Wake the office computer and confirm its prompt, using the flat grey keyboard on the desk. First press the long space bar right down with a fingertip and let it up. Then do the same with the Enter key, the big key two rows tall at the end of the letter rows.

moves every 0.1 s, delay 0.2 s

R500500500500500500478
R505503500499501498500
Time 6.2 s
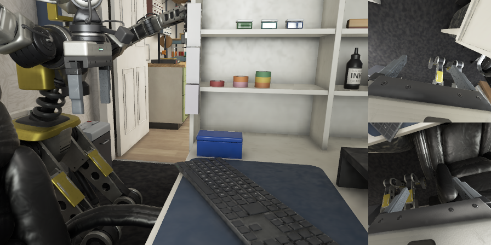C513 R452529401500600500483500402110e383464383 L507514563500600500483500402110e458472615

R514507499498502496460
R524512498497504492478
R534517497496506489476
R540521497496507487500
R544522496495508486478
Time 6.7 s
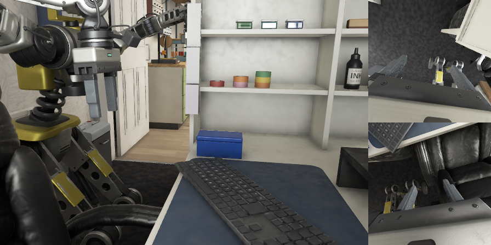C513 R460533400509600496478498402052e386466382 L507514563500600500483500402110e458472615

R545522495494508485500
R545521495494508485478
R545521496495508484500
R545521496495508484500
R543520496495508485500
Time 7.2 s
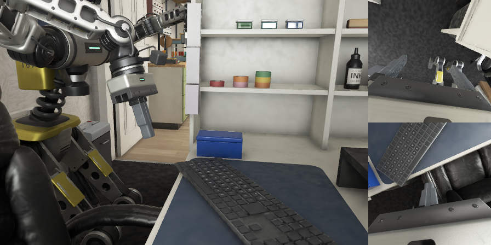C513 R483545398532593483463496407000e403466380 L507514563500600500483500402110e458472615

R542519496495507486500
R535516497496506488500
R526512499497504490500
R516507499498503493500
R507502499
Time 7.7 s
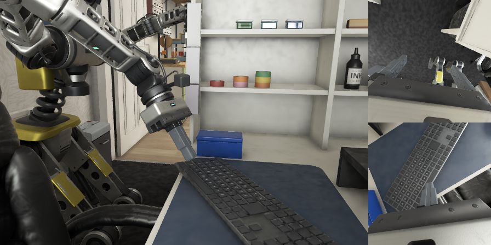C513 R504556396550581470450499413000e425468383 L507515563500600500483500402110e458472615

hold
hold
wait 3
R500500499
hold
hold
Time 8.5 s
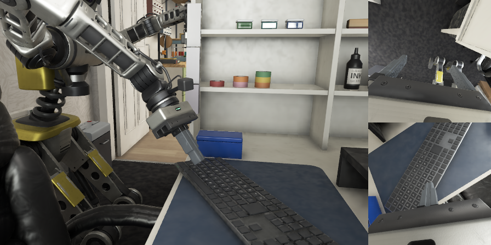C513 R507557396553579468449500414000e429470384 L507514563500600500483500402110e458472615

R500502500
R501511498
R502520496500500501500
R502521497
R501516499
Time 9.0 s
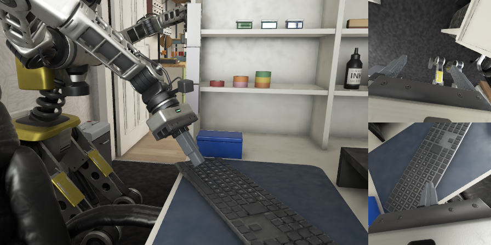C513 R507559395553579468449500414000e429471384 L507514563500600500483500402110e458472615

R500512501
R500509500
R500505500
R500503500
hold
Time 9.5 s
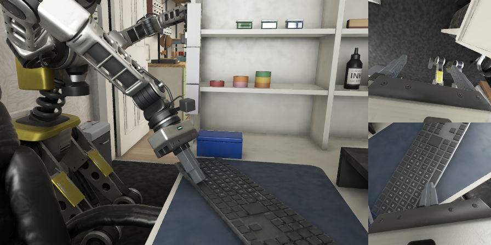C513 R508567395552579468449500414000e433476384 L507514563500600500483500402110e458472615

hold
R500492500
R501483499
R506482493
R512487487
R519490480
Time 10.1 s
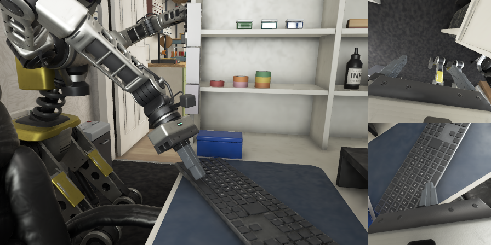C513 R508563394552579468449500414000e432474384 L507515563500600500483500402110e458472615

R524492474
R528495470
R529499469
R528504470
R526507472
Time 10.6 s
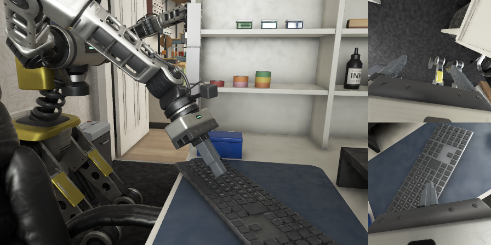C513 R519558383552579468449500414000e434471386 L507514563500600500483500402110e458472615

R521509477
R514510484
R507512492
R502513497e506506503
R500512500e509502506
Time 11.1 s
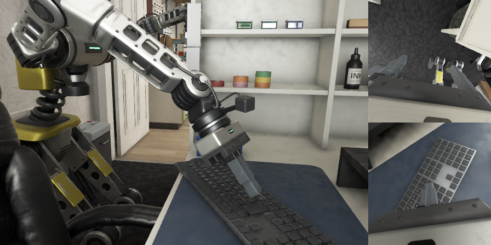C513 R531562369552579468449500414000e444477390 L507514563500600500483500402110e458472615

R500510501e509500507
R500506500e505499505
Re502500502
hold
hold
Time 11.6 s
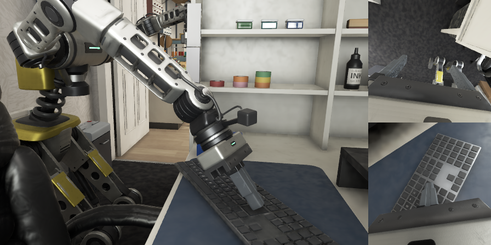C513 R532567368553579468449500414000e447479392 L507514564500600500483500402110e458472615

R499493500
R499481500
R495468502
R490459506500500500540
R485457509500500500540
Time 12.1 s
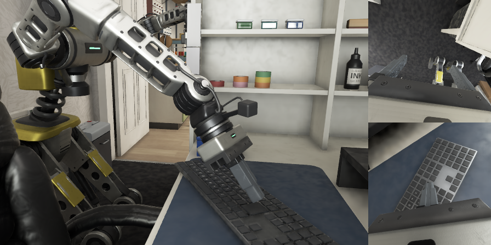C513 R532561368552579468449499414000e446476392 L507515563500600500483500402110e458472615

R482459511500500500540
R482465510500500500540e475477498
R485472509500500500540
R489482507500500500532
R492490504
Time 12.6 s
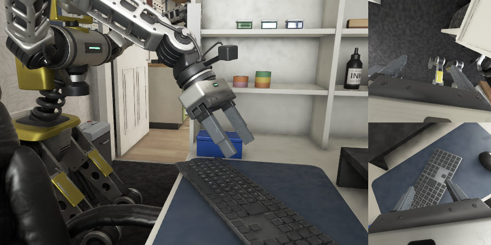C513 R523540374553579468449500414089e432463389 L507514563500600500483500402110e458472615

R496495502
hold
hold
hold
hold
hold
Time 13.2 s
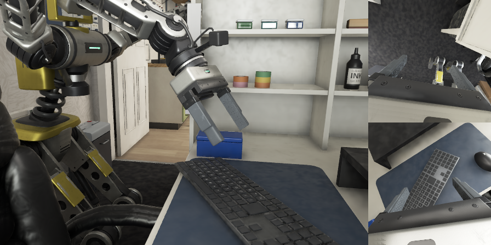C513 R520536375553579468449500414110e427460389 L507514563500600500483500402110e458472615

R501500500
hold
hold
hold
hold
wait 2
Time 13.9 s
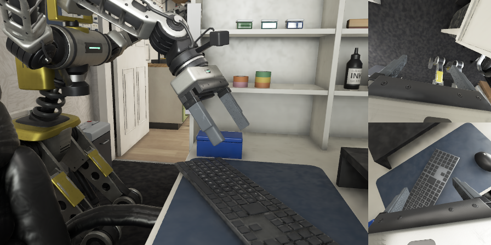C513 R521536375553579468449500414110e427460389 L507514563500600500483500402110e458472615

hold
hold
hold
hold
hold
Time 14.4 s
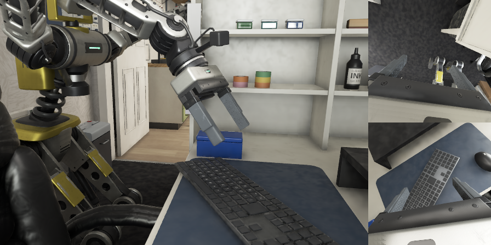C513 R521536375553579468449500414110e427460389 L507514563500600500483500402110e458472615

done
